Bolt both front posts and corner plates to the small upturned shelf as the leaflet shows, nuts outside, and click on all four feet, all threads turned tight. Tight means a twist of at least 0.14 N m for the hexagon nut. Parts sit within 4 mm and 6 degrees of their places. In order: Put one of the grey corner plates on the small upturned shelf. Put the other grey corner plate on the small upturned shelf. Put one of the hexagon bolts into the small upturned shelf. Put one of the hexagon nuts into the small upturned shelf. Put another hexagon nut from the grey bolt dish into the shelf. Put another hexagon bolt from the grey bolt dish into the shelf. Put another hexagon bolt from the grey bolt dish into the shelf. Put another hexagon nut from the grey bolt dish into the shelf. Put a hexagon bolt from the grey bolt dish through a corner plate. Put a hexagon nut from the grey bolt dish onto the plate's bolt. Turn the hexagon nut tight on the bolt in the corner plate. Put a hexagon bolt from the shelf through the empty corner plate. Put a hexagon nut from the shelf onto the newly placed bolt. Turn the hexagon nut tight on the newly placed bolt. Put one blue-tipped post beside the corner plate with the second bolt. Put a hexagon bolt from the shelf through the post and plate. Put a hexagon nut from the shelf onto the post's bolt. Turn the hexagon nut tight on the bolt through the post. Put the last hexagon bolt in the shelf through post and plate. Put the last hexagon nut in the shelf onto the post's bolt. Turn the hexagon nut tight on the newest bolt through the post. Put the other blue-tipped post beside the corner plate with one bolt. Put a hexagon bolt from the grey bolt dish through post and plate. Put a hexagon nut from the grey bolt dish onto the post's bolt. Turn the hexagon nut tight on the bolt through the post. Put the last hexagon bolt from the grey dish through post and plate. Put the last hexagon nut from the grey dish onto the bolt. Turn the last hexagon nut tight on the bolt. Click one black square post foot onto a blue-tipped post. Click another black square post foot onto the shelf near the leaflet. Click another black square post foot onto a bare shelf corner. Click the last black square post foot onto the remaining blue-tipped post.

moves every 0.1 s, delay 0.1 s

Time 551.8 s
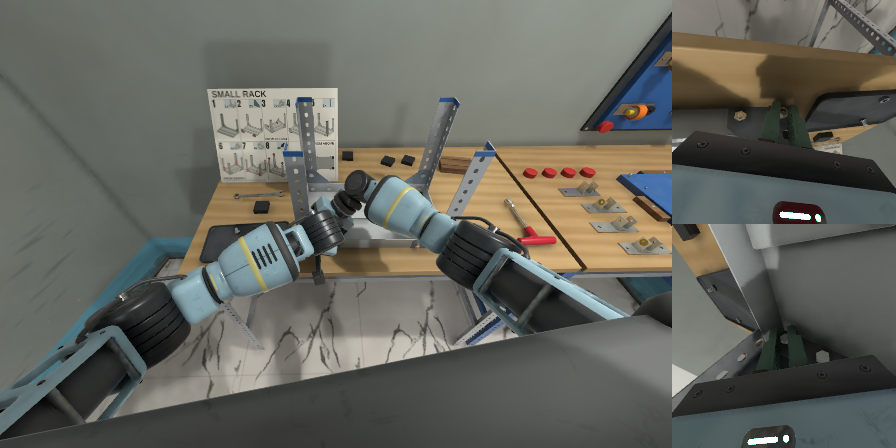C549 R479640357431569477571571500012e557586306 L479642350468584544407464500012e430592281 E490549

L499503499499501506510
L500503499499501485506e477504497
L501504499499501467500
L501502501500500453500
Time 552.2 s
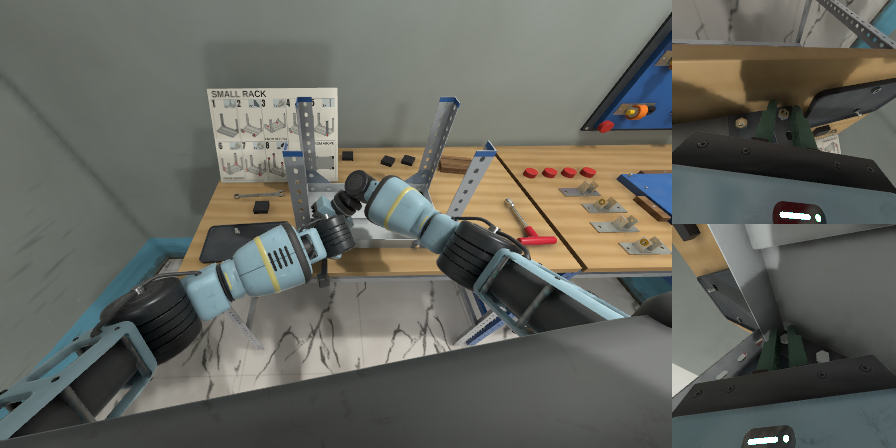C549 R478640357431569477570571500012e558586306 L479643349469584544406465501018e435591282 E490549

L501499501500500446500
L501498500500500449500e452522462
L500497500500499457500
L500497501501499474500
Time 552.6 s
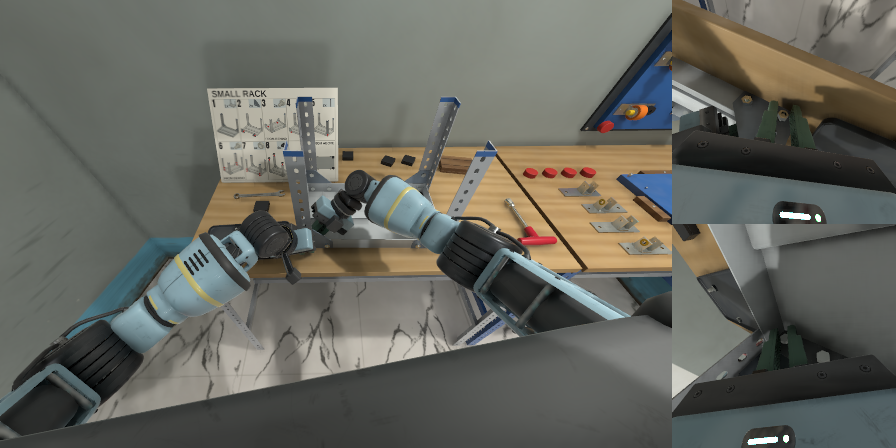C549 R479640357431569477571571500012e558586306 L480643349534584543407537501018e413600270 E490549

L500500500501500494482
L501501500500501516500
L501502500499501533500
L500504500499500546500
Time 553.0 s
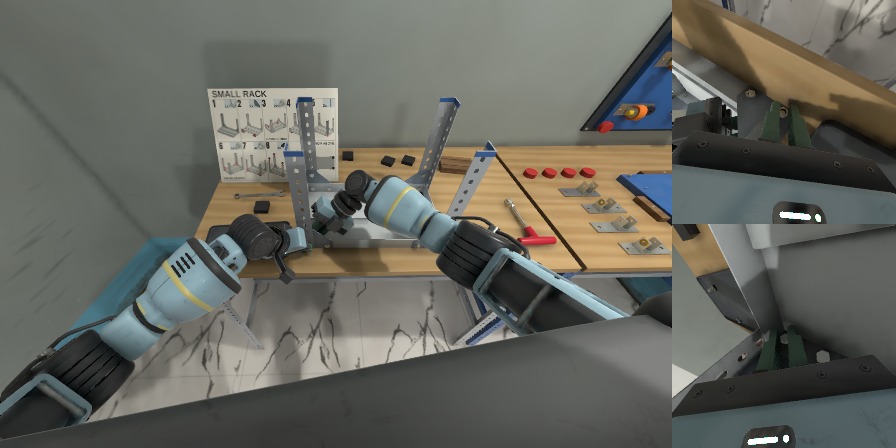C549 R479640357431569477571571500012e558586306 L480643349532584543406535501012e410602267 E490549

L499504500500500553500
L499504500500500552500e560476532
L498503500500501544500
L498503500499501526500
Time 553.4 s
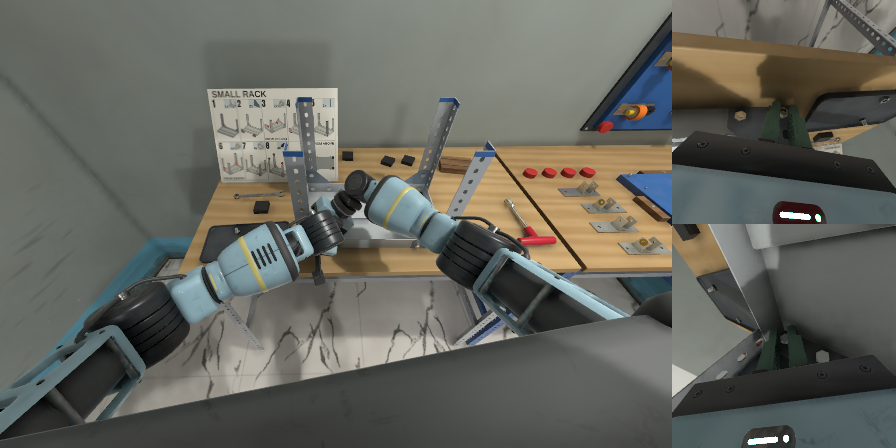C549 R479640357431569477571571500012e558586306 L479642350467584544407464500012e430592281 E490549

L499503500499501506510
L500504500499501484506
L500502500500500467500
L501501500500499454500e442519476
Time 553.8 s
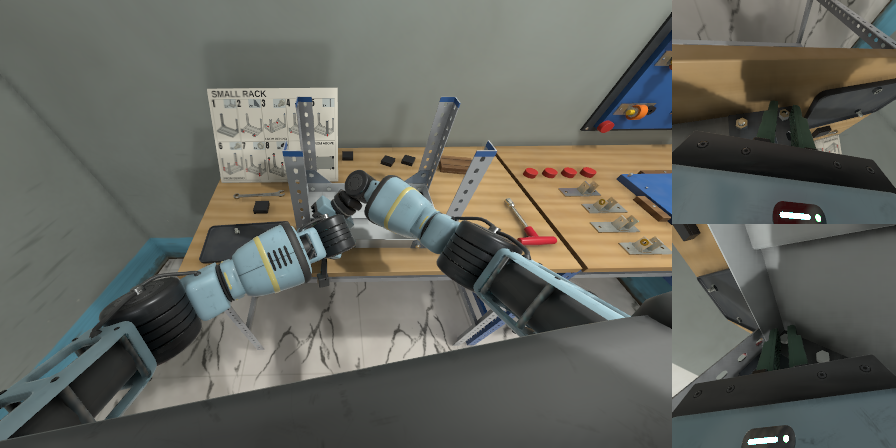C549 R479640357431569477570571500012e558586306 L479643349470585544406466501019e435591282 E490549

L501499500500500447500
L501498500500500449500
L500498501500500457500
L500498501501500474500
